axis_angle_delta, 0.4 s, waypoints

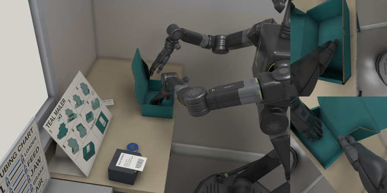R 476 -272 974, -35 -13 -93, 87 32 -38, 30, tips 55 104 75, 30 145 92, 4 153 102, -18 145 97, -39 120 89. L 456 -66 847, -19 29 -94, -53 78 35, 29, tips 55 -104 74, 26 -143 97, 4 -154 102, -17 -144 97, -40 -123 85. Base. Camera 346 1264 1901, 14 -80 -59, -98 -17 1

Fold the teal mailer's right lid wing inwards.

right position: 2.2 1.4 -0.1; rotation: 0.02 -0.01 -1.00 4.3; gripper: 3.0; thumb: 0.0 0.0 0.0; index: -0.3 -0.1 0.4; middle: 0.0 0.0 0.0; ring: 0.0 0.0 0.0; little: -0.1 0.2 -0.3
left position: -0.4 0.8 -1.3; rotation: 0.80 0.59 0.10 5.6; gripper: 1.4; thumb: 0.0 0.0 0.0; index: 0.0 -0.1 -0.1; middle: -0.2 1.8 1.7; ring: 0.1 0.0 0.0; little: 0.0 0.0 0.0
base: 0.0 0.0 0.0
